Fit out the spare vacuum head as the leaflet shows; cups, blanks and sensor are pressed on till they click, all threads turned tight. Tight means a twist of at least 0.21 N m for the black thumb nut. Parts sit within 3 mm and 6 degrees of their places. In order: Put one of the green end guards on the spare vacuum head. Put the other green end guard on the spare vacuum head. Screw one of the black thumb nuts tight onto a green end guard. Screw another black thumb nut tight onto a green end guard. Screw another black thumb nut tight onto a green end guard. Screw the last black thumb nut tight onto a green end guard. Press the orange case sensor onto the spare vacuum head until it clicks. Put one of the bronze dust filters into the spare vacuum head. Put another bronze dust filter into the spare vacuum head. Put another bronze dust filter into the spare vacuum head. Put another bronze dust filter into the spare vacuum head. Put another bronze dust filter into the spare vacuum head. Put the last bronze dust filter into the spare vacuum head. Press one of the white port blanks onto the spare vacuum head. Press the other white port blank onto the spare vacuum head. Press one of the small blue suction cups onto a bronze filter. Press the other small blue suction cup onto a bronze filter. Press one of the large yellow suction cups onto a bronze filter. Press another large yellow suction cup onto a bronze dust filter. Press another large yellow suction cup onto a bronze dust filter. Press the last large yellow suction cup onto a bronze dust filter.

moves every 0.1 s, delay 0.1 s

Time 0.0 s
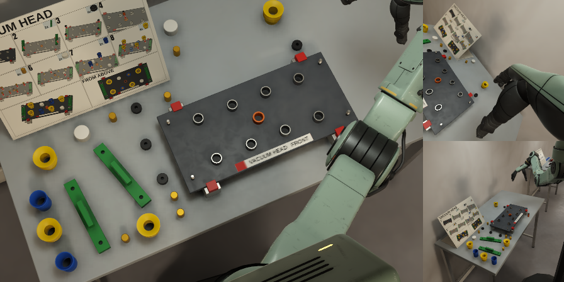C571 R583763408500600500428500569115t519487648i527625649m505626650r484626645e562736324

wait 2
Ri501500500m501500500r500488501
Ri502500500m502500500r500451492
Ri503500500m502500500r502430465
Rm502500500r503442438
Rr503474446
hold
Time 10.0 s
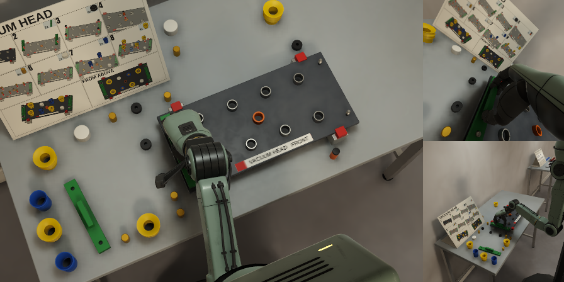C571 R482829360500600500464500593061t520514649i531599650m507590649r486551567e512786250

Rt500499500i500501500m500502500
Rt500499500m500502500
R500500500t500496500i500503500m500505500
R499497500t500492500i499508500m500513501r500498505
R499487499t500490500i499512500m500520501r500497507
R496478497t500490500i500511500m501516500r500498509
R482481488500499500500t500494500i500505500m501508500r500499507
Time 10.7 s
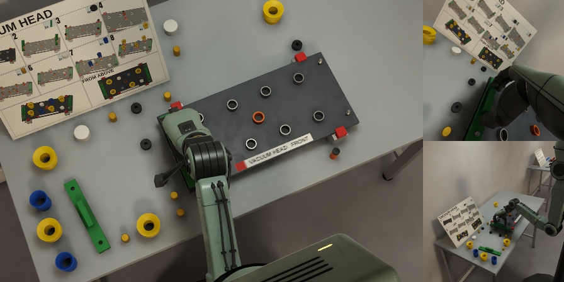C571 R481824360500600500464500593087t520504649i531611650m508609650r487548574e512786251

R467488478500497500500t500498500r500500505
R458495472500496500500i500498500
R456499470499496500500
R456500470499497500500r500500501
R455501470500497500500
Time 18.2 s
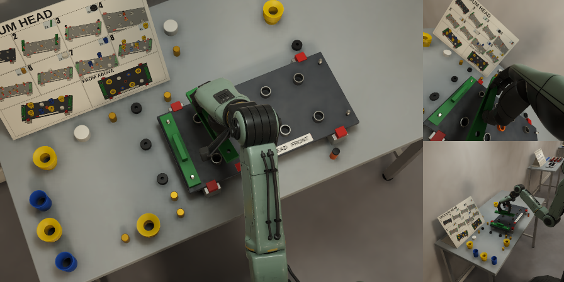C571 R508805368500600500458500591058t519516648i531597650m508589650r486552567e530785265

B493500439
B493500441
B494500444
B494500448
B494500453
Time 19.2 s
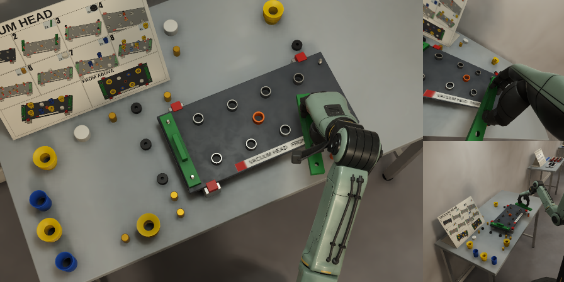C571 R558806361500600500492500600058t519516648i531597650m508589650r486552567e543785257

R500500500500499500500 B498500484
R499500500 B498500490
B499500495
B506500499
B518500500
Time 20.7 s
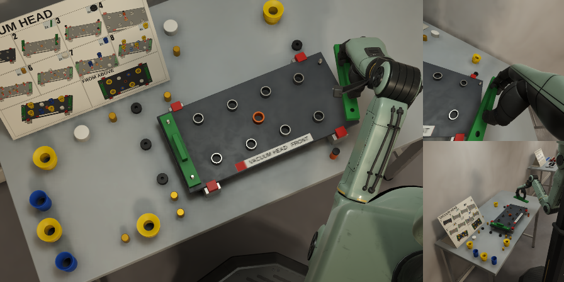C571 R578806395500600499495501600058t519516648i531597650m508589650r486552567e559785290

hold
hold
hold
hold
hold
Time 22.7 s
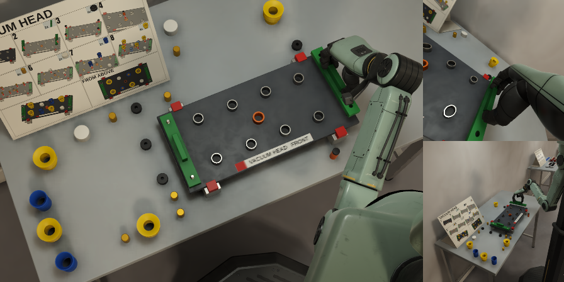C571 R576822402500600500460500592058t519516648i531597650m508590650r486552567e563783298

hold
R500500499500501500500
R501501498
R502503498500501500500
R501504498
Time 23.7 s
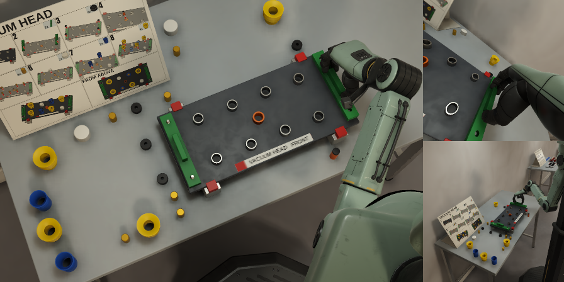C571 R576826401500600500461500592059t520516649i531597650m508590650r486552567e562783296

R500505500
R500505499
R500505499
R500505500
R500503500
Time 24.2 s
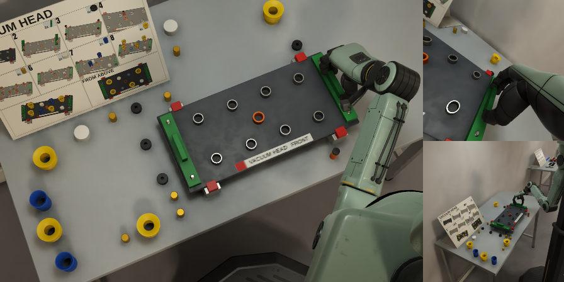C571 R576829401500600500461500592059t520516649i531597650m508590650r486552567e562783296

R500501500
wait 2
Rt501511499i498490499
R500501500t500505500i499495500
Rt500499500i500501500
Rm500501500
Ri500501500m500502500
Rt500499500i500501500
R499499500t500498500i500502500m500503500
Rt500494500i500506500m500508500r500499502
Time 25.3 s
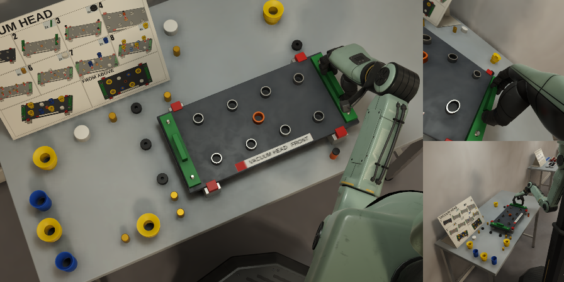C571 R576829401500600500462500592062t520514649i531600650m508591650r486552567e562783295

Rt500492500i500509500m500517500r500498506
Rm500519500r500499506
Ri500503500m500509500r500499507
Ri500499500m500501500r500499506
R500498500t500504500i500499500r500498506
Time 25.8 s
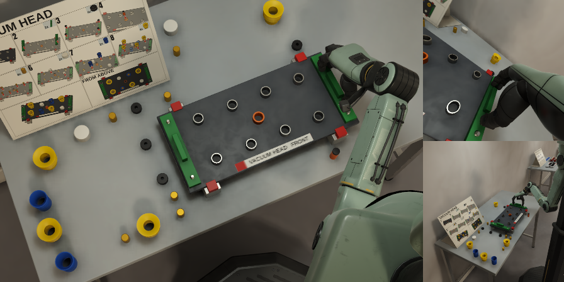C571 R576829401500600500461500592084t520506649i531608650m508609650r487550575e562783295

R500488500t500507500i500496500m500495500
R499478502500499500500t500510500i500493500m500493500
R493475512500496500500t499511500i500490500m500490500
R486476525499492500500t499511500i500490500m500489500
R480485536499490500500t500509500i500490500m500489500
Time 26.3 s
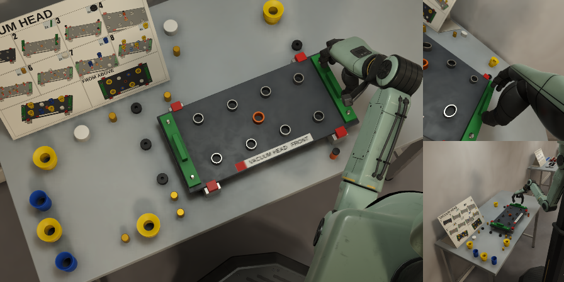C571 R574820405500600500457500590063t519517649i531599650m508599650r487548580e564781303

R477497543500490500500t500501500i500495500m500495500
R476506544500489500500t500501500i500495500m500495500
R476511542501489500500t500499500i500499500m500499500
R479517535501491500500t500504499i500497499m500497499r500500498
R483522528501492501500t500501500i500497500m500498500r500501500
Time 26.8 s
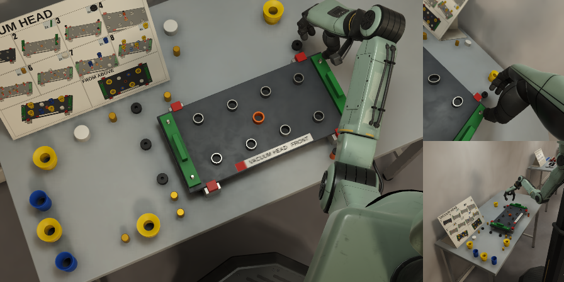C571 R562821427500600499440501580049t519522649i531590650m508590650r487548580e565771325

R488526523501492501500t500501500i500498500m500499500r500501500
R491529516502493500500t500506500i499496500m500497500r500500499
R495530510502494500500t500499500i500499500m501500500r500499500
R498526505501495500500t500499500m500499500
R500519502501497500500t500498500m500501500r500500501
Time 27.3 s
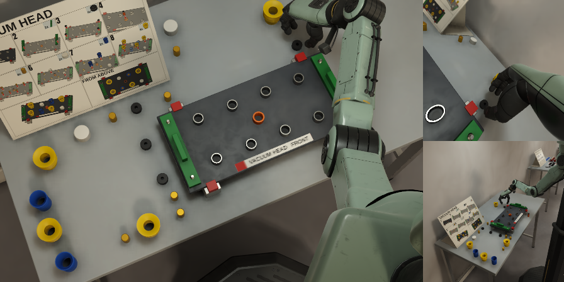C571 R556836437500600499429501571042t519526648i531586650m508587650r487548579e566762338

R500510500i500501500
R501503499
hold
hold
R500505500t500502500i500498500m500498500
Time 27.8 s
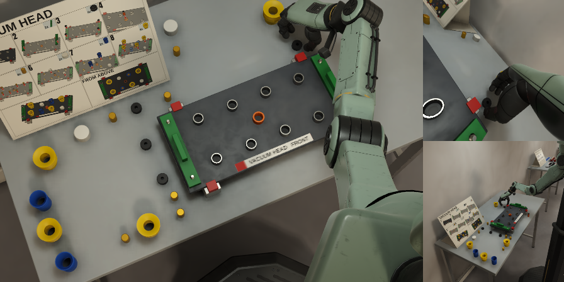C571 R556839437500600500428500570044t519525648i531587650m508588650r487548580e566761338

R501510501t500505500i500495500m500495500
R501511500i500495500
R501510500t500504500i500495500m500495500
R500509500t500503500i500495500m500495500
R500506500t500503500i500495500m500495500
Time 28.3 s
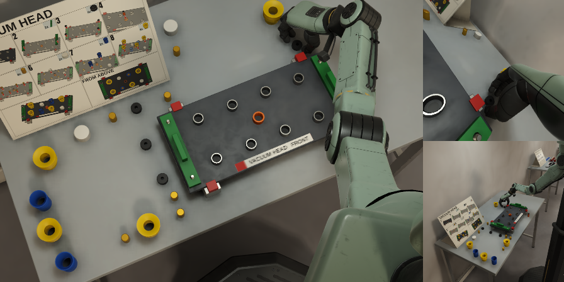C571 R556845437500600500428500570033t520530648i531581650m508582650r487548580e566759341

R500503500500499500500t500503500i500495500m500495500
Rt500504500i500495500m500495500
Rt500504500i500495500m500495500
Rt500504500i500494500m500495500
Rt500499500i500499500m500495500
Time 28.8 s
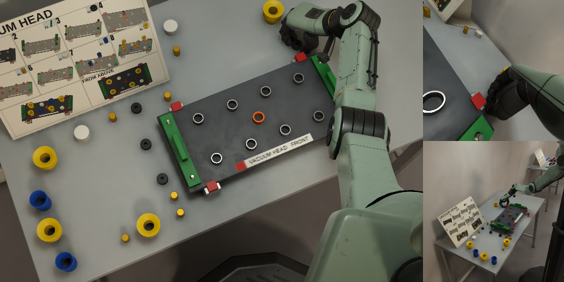C571 R556846438500600500428500569022t520534649i531575650m508574650r487548580e567758341

Rt500503499i499498499m500499499
Rt501509498i499496499m500499499r500500498
Rt501514497i499494498m500497498r500500496
Rt501510498i499495499m500497499
Rt501510498i499494498m500496498r500500496
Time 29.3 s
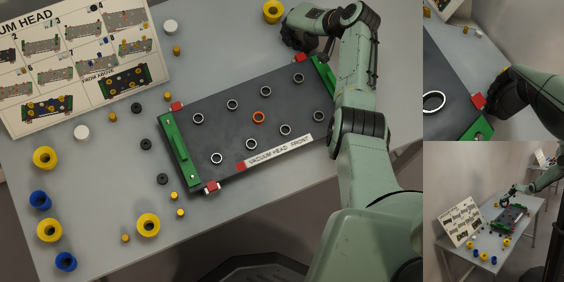C571 R556846437500600500428500569019t519535649i531573650m508573650r487548577e567758341

R500499500r500500497
R500490500500502500500r500500497
R501479499500504500500t502511497r500501497
R502473495500505500500r500501497
R504470493500506500500t502513497i499493498m499495499r500501497
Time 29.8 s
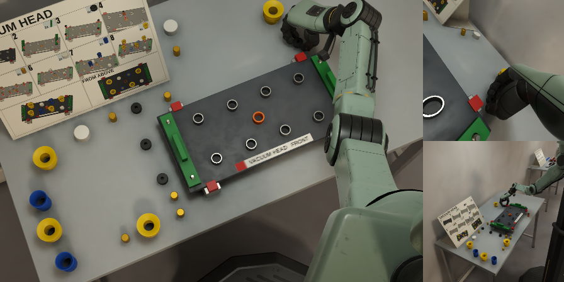C571 R557840437500600500430500572019t519535649i531573650m508573649r487549572e565763335

R506471490500507500500m499494498r500501497
R511473484500507500500
R515476478499507500500r500501498
R517482473499508500500m500495498r500502499
R519490470499508500500
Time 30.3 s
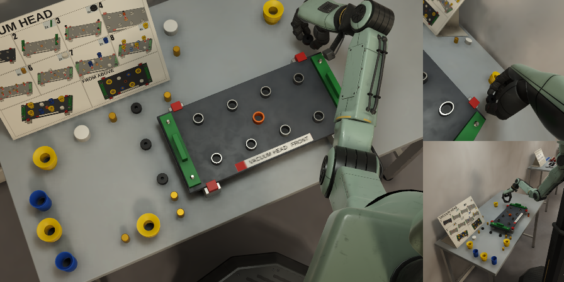C571 R562825429500600501441500580019t519535649i531573650m508573650r486551568e565773321

R517499474499506500500
R511506484499504500500
R505508492499503500500
hold
hold
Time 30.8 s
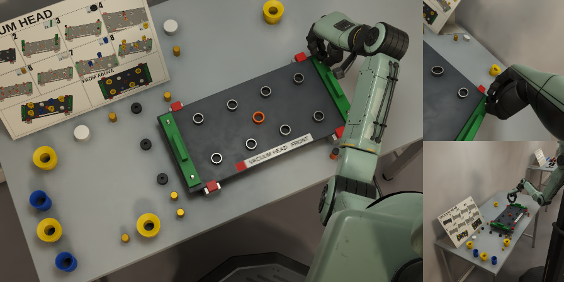C571 R568825419500600500449500586019t519535649i531573650m508573650r486552567e565777313

hold
R500500500
R500502500
R500504500
R500505500
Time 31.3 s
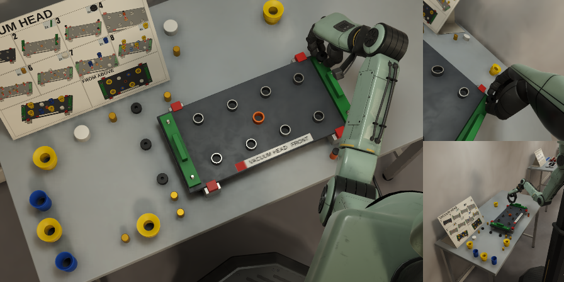C571 R568826419500600500448500586019t519535649i531573650m508573650r486552567e565777313

R500505500
R500505500
R500504499500502500500
R500502500500513500500
R500502500500525500500
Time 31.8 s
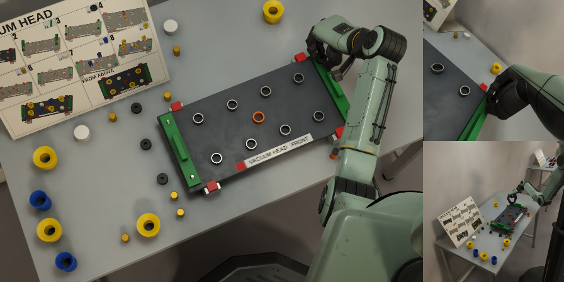C571 R568828419500600500452500588019t519535649i531573650m508573649r486552567e564778311

R500501500500530499500
R500501500500531499500
R500502500500530500500
R500501500501528500500
R500501500501518499500
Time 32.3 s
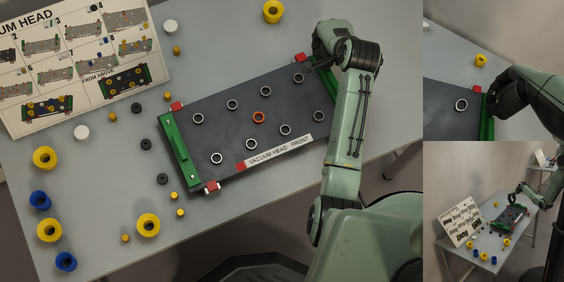C571 R568828419499600500505500600019t519535649i531573650m508573649r486552567e558781304

hold
hold
hold
R500500501t501507498i499497499m500498499
R500499502499500500500t499500500i500499500m500499500
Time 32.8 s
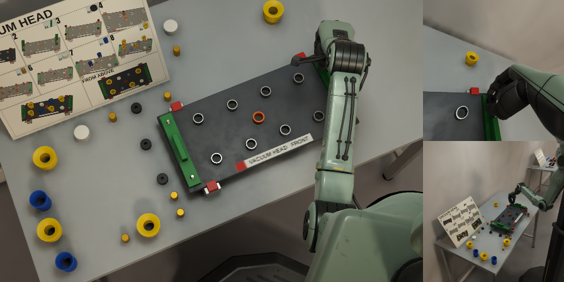C571 R568828419500600500515500599019t519534649i531573650m508573649r486552567e557781303

R500499507t500499500i500501500m500501500
R500499512
R497499513t501502499i500502500m500502500
R493499513t502505499i500502500m500502500
R491499514t503506499i500506500m500505500r500500501
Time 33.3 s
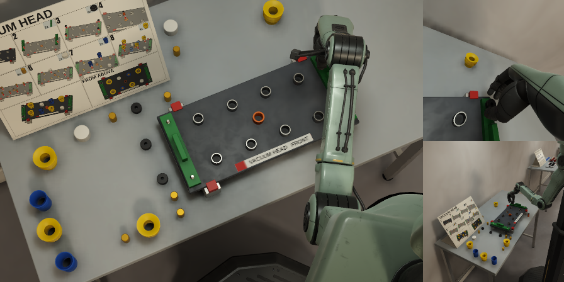C571 R567828422500600499515501599035t516521650i531574650m508574649r486552567e557780308

R492500516t504509498i500509500m500508500r500498505
R500500516t503512498i500507500r500499506
R508500513t500513498r500499506
R513499508t498511498r500499506
R515499502t495506499r500498505
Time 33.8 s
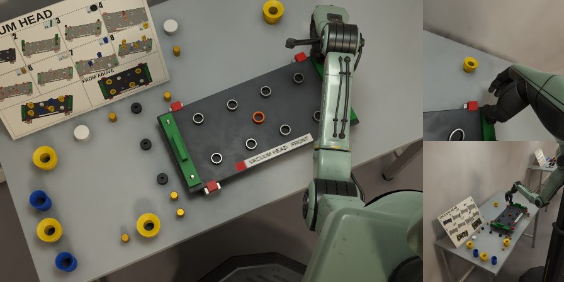C571 R567828429500600499516501599031t526532648i531583650m508582650r487550575e558778313

R515499498t493502500r500498504
R513500495t492497501
R510501491t493493501
R506501488t495490502
R499502487t497488502
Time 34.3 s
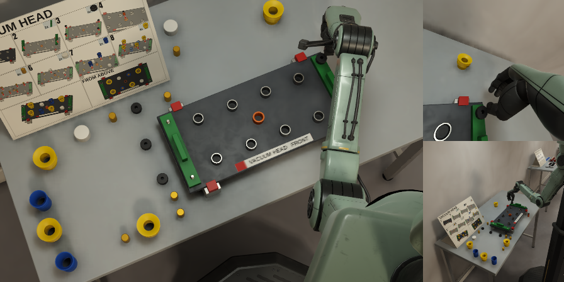C571 R573827426500600500515500599026t516537647i531583650m508582650r487548579e559778311

R493502488t500487502
R489502493t503487502
R487502498t506491502
R486501501t509495502
R486500503t512501501
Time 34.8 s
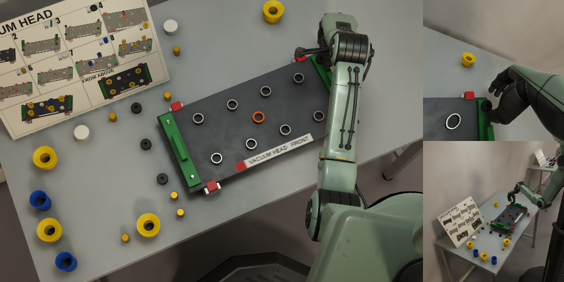C571 R569828423500600499515501599046t512518649i531583650m508582650r487548579e558780308

R488500508t512507500
R491500512t509510499
R499499513t505512499
R507499512t501511499
R512499507t498509499
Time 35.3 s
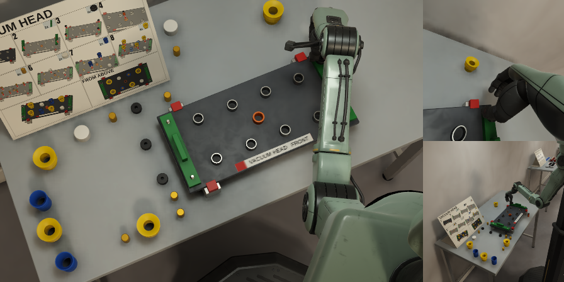C571 R566828428500600499515501599037t527526649i531583650m508582650r487548579e557778313

R513500502t495506499
R513500498t492503500
R513501495t490498500
R511502490t489494501
R507502487t491491501
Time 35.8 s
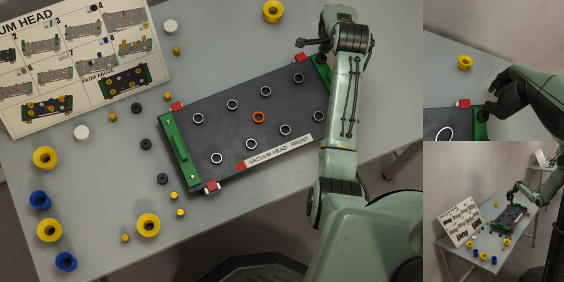C571 R572827428500600500516500599025t521539647i531583650m508582650r487548579e559778312

R500502486t494487502
R493502488t497486502
R488502492t501486502
R487502497t504490502
R486501500t509494502
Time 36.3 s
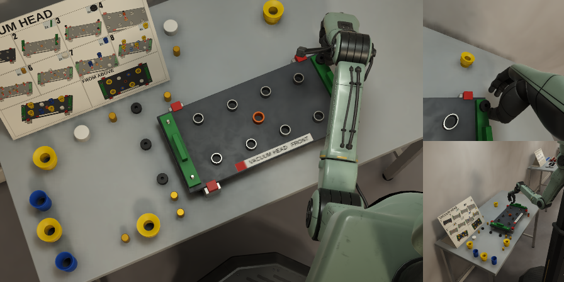C571 R570828423500600500515500599042t509521648i531583650m508582650r487548579e558780308

R486501503t512500501
R488501508t512506500
R492500512t510510500
R499499513t506513499
R507499512t502513499
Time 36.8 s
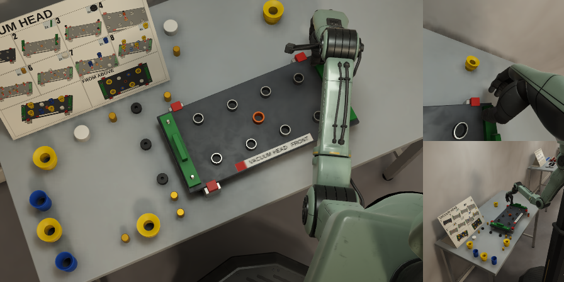C571 R565828427500600499515501599042t525522650i531583650m508582650r487548579e557778312

R511499507t498510498
R513500502t495508499
R514500498t493504499
R513500495t491499500
R510502490t490495501
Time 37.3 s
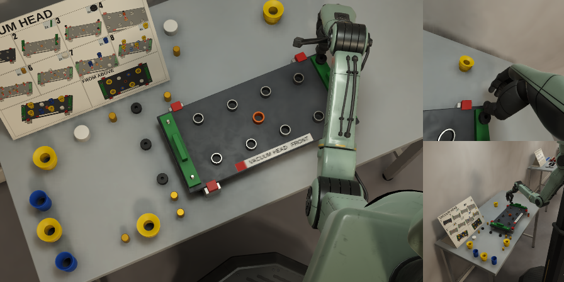C571 R571828429500600500516500599026t525538647i531583650m508582650r487548579e559778313

R506502487t491491501
R500502486t493488502
R493502488t497486502
R489502492t501486502
R487502497t505489502
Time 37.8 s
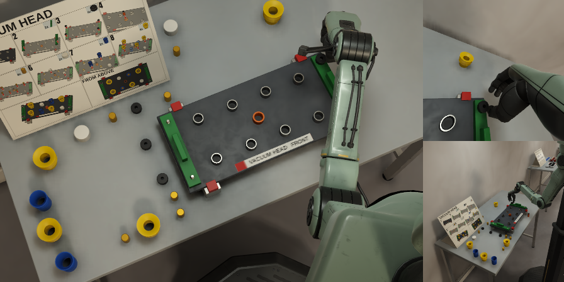C571 R572828424500600500515500599036t510528647i531583650m508582650r487548579e559780308

R486502500t509493502
R485501503t512499502
R486501507t513505501
R491500512t510510500
R500500513t506513499
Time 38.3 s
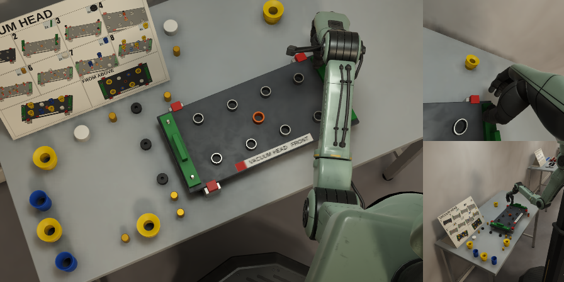C571 R565828426500600499515501599045t523518650i531583650m508582650r487548579e557779310

R507500511t502512499
R511499506t498510499
R512499501t496506499
R513500499t493504499
R514500496t491500500
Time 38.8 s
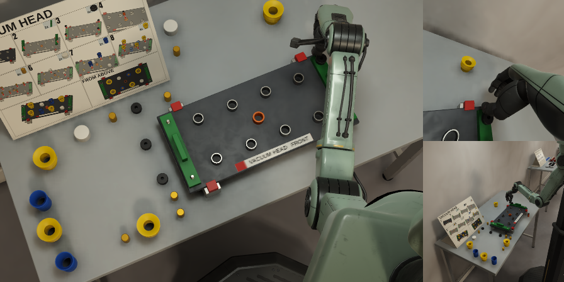C571 R569828429500600500516500599029t528535648i531583650m508582650r487548579e559777313

R514500489t489496500
R511502484t489492501
R506502487t492489501
Rt497490501
Rt502497501
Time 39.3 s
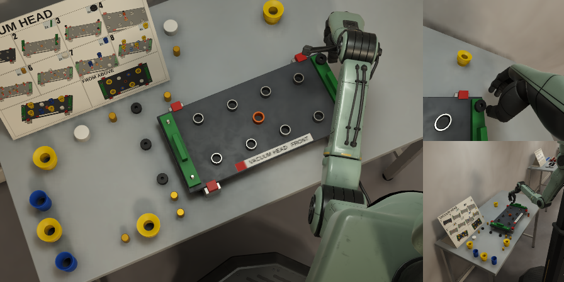C571 R574828424500600500515500599035t515528648i531583650m508582650r487548579e560779310

Rt504501501
hold
Rt503503500
R498500499
R496500499t503502500
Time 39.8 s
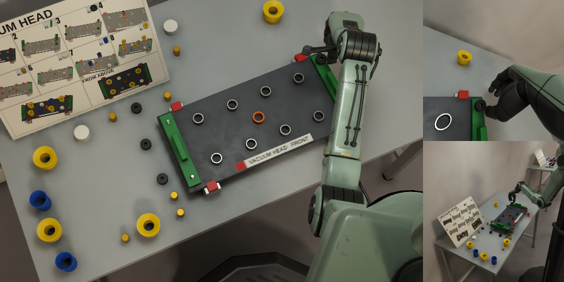C571 R574828424500600500515500599035t518529649i531583650m508582650r487548579e560779310

R494500498t503502500
R493501498
R493501497t506501500
R492500497t508500500
R491500498t509500500
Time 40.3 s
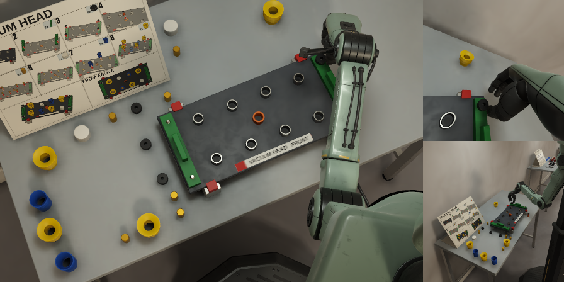C571 R572828423500600500515500599034t514530648i531583650m508582650r487548579e559780308

R490500499t511500500
R490500500t512503500
R490500501t514505500
R490500503t514508500
R491500504t512512499
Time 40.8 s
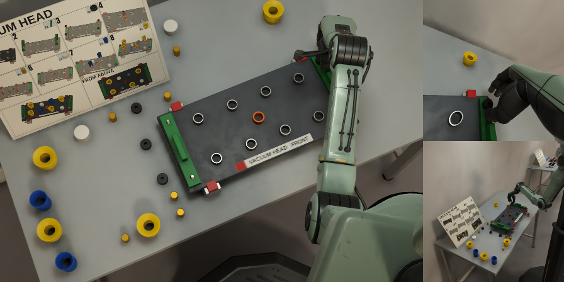C571 R569828422500600499515501599042t522521649i531583650m508582650r487548579e558780307

R493501504t507514499
R495500504t501513498
R497499505t499510498
R499499505t497507499
R499500505t495504499
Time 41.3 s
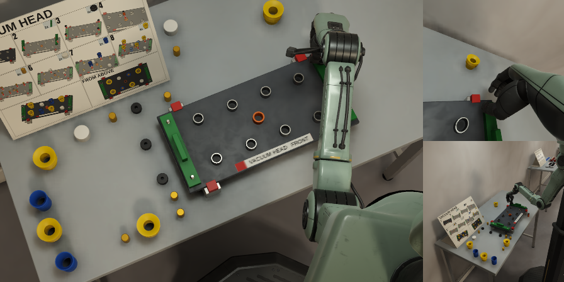C571 R566829424500600499515501599030t529534648i531583650m508582650r487548579e557780309

R498500506t494502500
R499500506t492501500
R502500505t492500500
R505500504t492499500
R507500504t491498500
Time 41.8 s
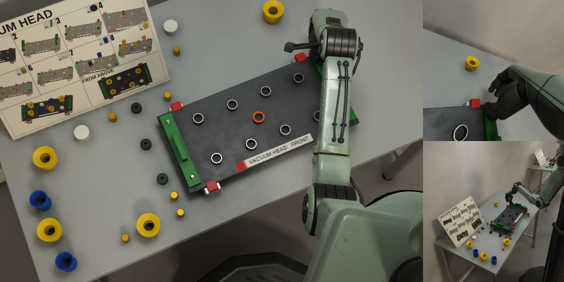C571 R565829427500600500515500599029t524535648i531583650m508582650r487548579e557778311

R507500503t491497500
R508501501t490496500
R509501500t489494500
R509501498t489492500
R508502497t490490500
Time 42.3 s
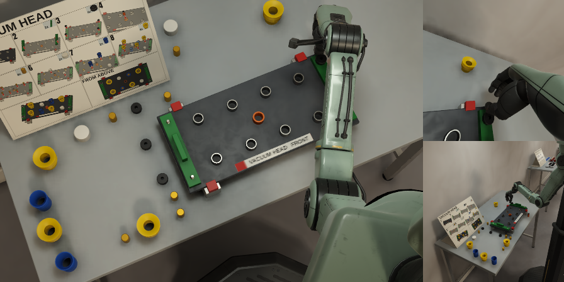C571 R568828429500600500516500599026t520538647i531583650m508582650r487548579e558778313

R508502495t492488501
R507503494t494486502
R506503494t496485502
R504502493t499484502
R503502492t502485502
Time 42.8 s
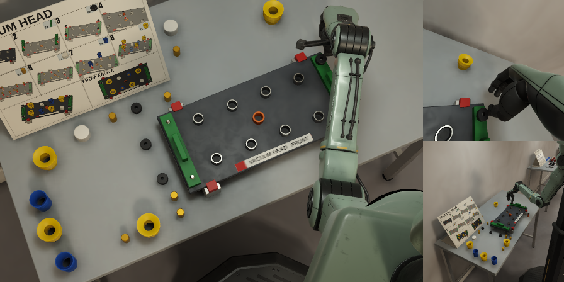C571 R572828428500600500515500599031t512533647i531583650m508582650r487548579e559778312

R502502491t504486502
R501502491t506487502
R499502492t507490502
R496502494t508494501
R495500495t508500501
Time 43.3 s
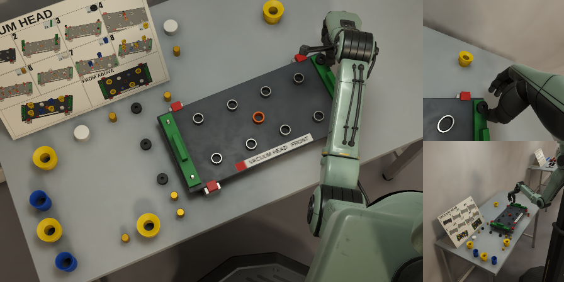C571 R573828424500600500515500599043t514520649i531583650m508582650r487548579e559779309

R494500495t509502500
R493501496t509504500
R492500498t508507500
R492500500t508508500
R491500500t509509500
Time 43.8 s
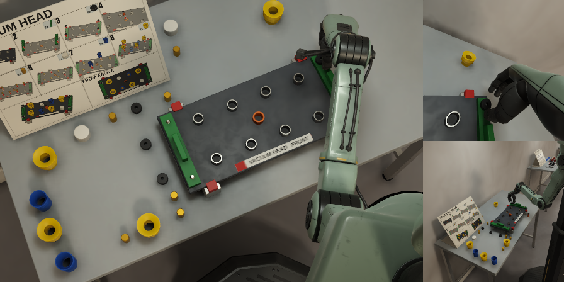C571 R571829422500600500515500599042t516521649i531583650m508582650r487548579e558780308

R490500501t511510499
R489500503t512511499
R489500504t513513499
R489499504t514515498
R490499506t516517498
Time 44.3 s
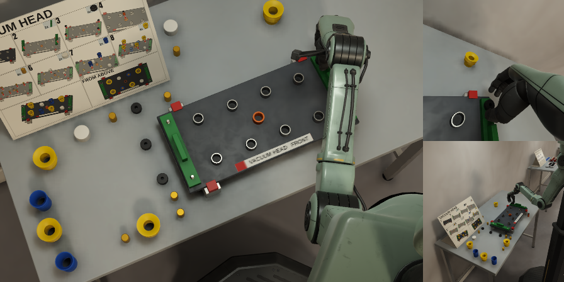C571 R568829422500600499514501599043t517521650i531583650m508582650r487548579e557780307

R493499509t513519497
R497500509t504516497
R499500506t498506499
R501500503t492494501
R502499503t491490502
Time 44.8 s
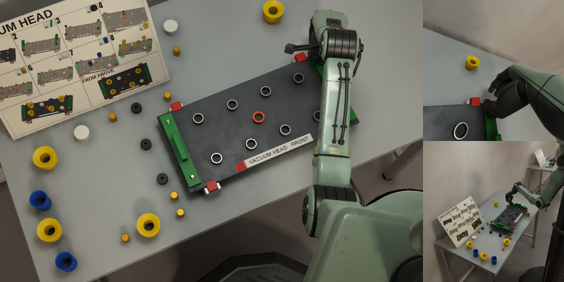C571 R566829426500600499515501599025t527539647i531583650m508582650r487548579e557779310

R503500504t493491502
R505500504t492491501
R506501503t491493501
R507501502t490494500
R509501500t488496500
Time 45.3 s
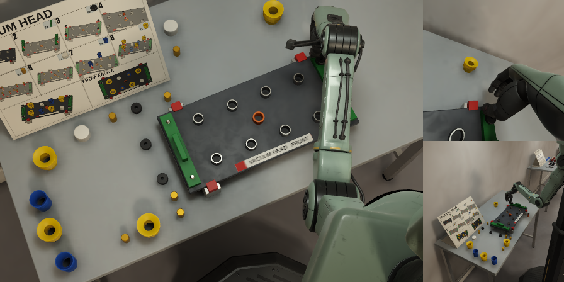C571 R566828428500600500516500599034t526530649i531583650m508582650r487548579e557778313

R511501498t487496500
R512501498t484497500
R513502497t482497499
R502500500500500500500t480497499 B500500500
R501501500t478497499
